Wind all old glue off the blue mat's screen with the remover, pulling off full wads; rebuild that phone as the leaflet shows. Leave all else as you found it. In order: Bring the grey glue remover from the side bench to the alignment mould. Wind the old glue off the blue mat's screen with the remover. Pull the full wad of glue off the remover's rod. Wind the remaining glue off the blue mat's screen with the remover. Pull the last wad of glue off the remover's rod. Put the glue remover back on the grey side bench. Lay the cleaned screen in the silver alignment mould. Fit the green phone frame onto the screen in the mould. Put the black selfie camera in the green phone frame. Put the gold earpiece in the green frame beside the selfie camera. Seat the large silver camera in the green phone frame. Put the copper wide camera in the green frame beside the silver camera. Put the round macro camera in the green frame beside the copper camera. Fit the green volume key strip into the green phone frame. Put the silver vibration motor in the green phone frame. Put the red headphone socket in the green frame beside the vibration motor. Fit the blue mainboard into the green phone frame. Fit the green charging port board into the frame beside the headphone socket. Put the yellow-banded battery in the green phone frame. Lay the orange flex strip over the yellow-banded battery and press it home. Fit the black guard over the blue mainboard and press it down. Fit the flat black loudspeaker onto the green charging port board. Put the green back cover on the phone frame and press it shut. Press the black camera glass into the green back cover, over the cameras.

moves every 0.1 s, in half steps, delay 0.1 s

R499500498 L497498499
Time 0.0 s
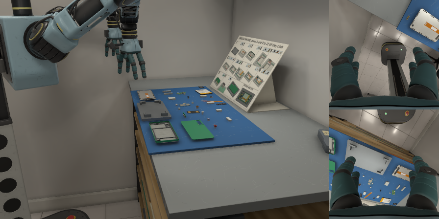C519 R469558529500600500442500581112t519434631i519566631m481566631r481434631e475483455 L441553606500600500558500419112t519566631i519434631m481434631r481566631e368509625

B499496505
B496486517
R498498496 B492472533
B488458549
L503496488 B486448561
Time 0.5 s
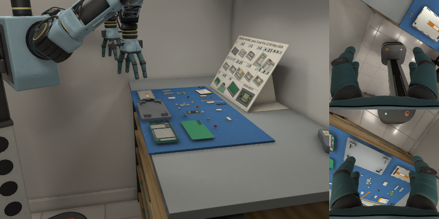C519 R470558529500600499437501577112t519434631i519566631m481566631r481434631e479483455 L437553604500600499563500423112t519566631i519434631m481434631r481566631e365509620

B484441569
B484439571
B485441570
B487447563
B488456552
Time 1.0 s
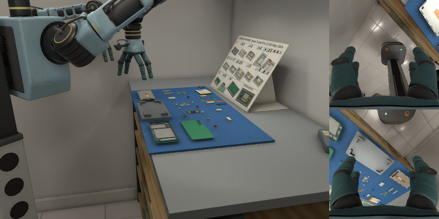C519 R474558523500600500420500560112t519434631i519566631m481566631r481434631e499483454 L424552588500600500580500440112t519566631i519434631m481434631r481566631e349509588

B491468537
B495483520
B497492511
B495490517
B491479533
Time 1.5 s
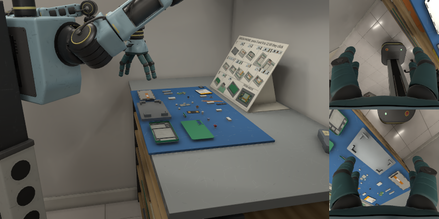C519 R475558522500600500414500552112t519434631i519566631m481566631r481434631e509483456 L419553582500600500586500449112t519566631i519434631m481434631r481566631e345509571

B488467550
B485458562
B483454569
B483453571
B484454569
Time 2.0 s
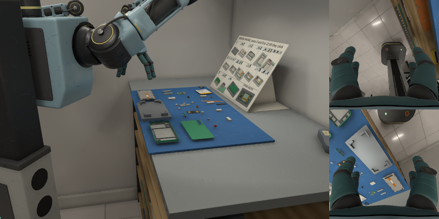C519 R474558520500600500406500534112t519434631i519566631m481566631r481434631e519483462 L408552568500600500594500467112t519566631i519434631m481434631r481566631e337509546

B485459562
B487467550
B491478535
B496489517
hold
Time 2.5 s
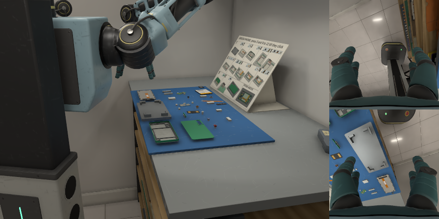C519 R474558520500600500401500516112t519434631i519566631m481566631r481434631e529483472 L400552555500600500599500484112t519566631i519434631m481434631r481566631e334509518

hold
hold
hold
hold
hold
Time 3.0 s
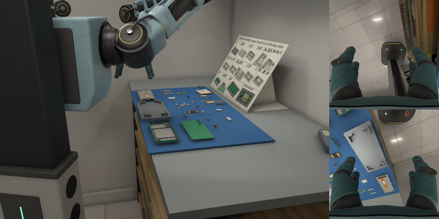C519 R473558521500600500401500516112t519434631i519566631m481566631r481434631e529483473 L399553555500600500599500484112t519566631i519434631m481434631r481566631e334509517

hold
hold
hold
R488500494499496507500
R469502490497492521500e508512503
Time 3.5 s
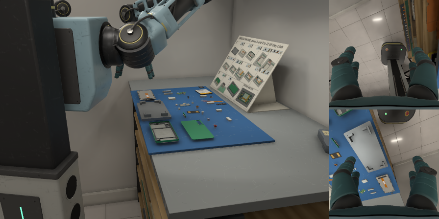C519 R473558521500600500401500516112t519434631i519566631m481566631r481434631e529483473 L399553556500600500599500484112t519566631i519434631m481434631r481566631e334509517

R439504489494484543500e515524504
R408498488495478564500e523534502
R385482495500476589500e534550502
R369456509511480608500e542560496
R373424536524490621500e549572490
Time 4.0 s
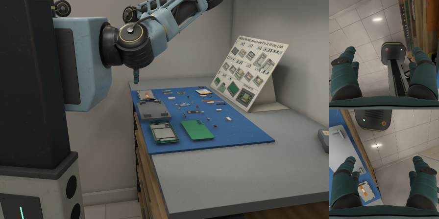C519 R457557519464593495407464504112t519434631i519566631m481566631r481434631e532487473 L399553555500600500599500484112t519566631i519434631m481434631r481566631e334509517

R399396572540510627500e553584482
R450376619556538624500e555594472
R520380663564570607500e556596460
R596406689566600579500e549596455
R651442689562616542500e542584454
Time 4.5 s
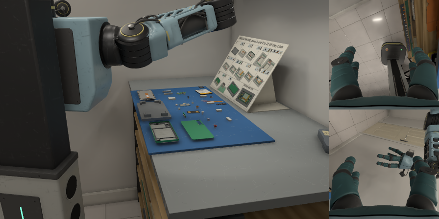C519 R441535540411534529462408490112t519434631i519566631m481566631r481434631e542502470 L399553555500600500599500484112t519566631i519434631m481434631r481566631e334509517

R673472664552618502500e527570467
R661488625540606468500e515554484
R634500583523590441500e506542499
R614518544503572421500e497532512
R602540509481554412500e497526512
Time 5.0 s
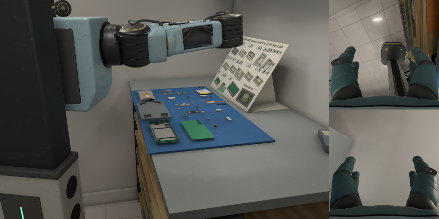C519 R473529570456517588447416490112t519434631i519566631m481566631r481434631e547515464 L399553555500600500599500484112t519566631i519434631m481434631r481566631e334509517

R596566479460538411500e498524510
R591586450441522413500e499524507
R585596427429506421500e500526504
R573594410425494431500e501520497
R559582406426484442500e501516497
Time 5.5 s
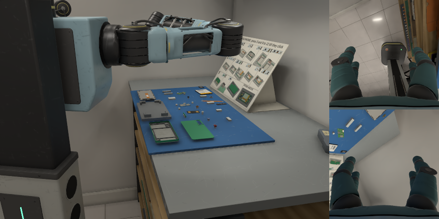C519 R493544564496558581410463523112t519434631i519566631m481566631r481434631e547520464 L399553555500600500599500484112t519566631i519434631m481434631r481566631e334509517

R545566408434480454500e501512497
R533548420444478467500e498510501
R522534439458482478500e500508500
R513518461473488486500e499504503
Re498502505
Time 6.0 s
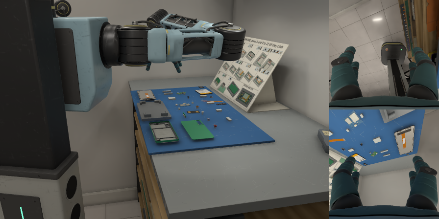C519 R502556548507584553402497517112t519434631i519566631m481566631r481434631e548523462 L399553555500600500599500484112t519566631i519434631m481434631r481566631e334509517

R500502491
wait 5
R498498496
hold
hold
hold
L499500498500498500500
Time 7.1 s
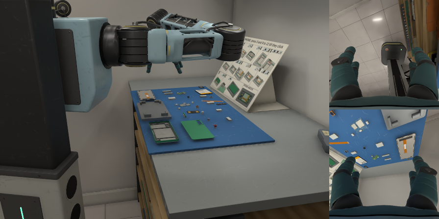C519 R502557546508586550401500516112t519434631i519566631m481566631r481434631e548523463 L399553555500600500599500484112t519566631i519434631m481434631r481566631e334510517

L496502495499488498500
L488508494497470493500
L479514492494442487500e469524486
L466522489490414483500e457538478
L456526487484388481500e446552470
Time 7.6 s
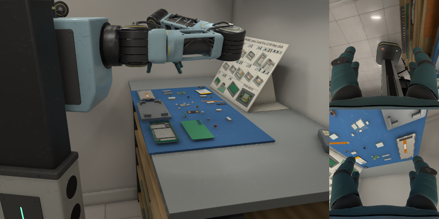C519 R502557546508586550401500516112t519434631i519566631m481566631r481434631e548523463 L398554555504600498600496504112t519566631i519434631m481434631r481566631e332511516

L447530485480372481500e438550458
L440528484476362482500e435550451
L439526483473364486500e438540448
Re497502504 L441520483474376488500e448534447
L448518485477396493500e458524453
